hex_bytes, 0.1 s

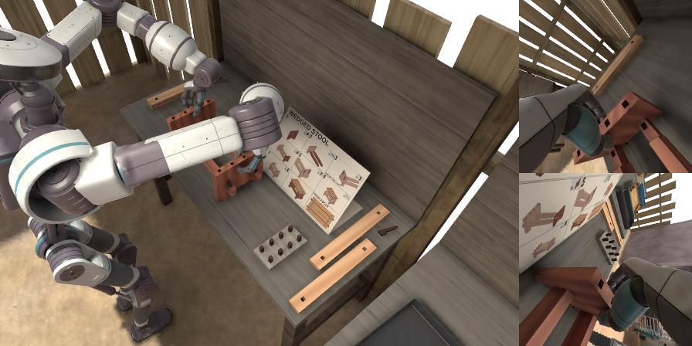R -75 1167 944, -63 75 -20, 49 17 -86, 25, tips 17 33 153, 30 78 154, 6 78 153. L -285 1153 1223, -21 94 -29, 56 -13 -82, 24, tips 22 -36 153, 27 -82 154, 5 -80 154. Base. Camera 1323, 0 79 61, 100 0 0

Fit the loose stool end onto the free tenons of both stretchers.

7A17E8783800800800BEB8007CC8008008368018008398017B981B736800800800BEC8028358008007CD7FC8007C27F3800800800
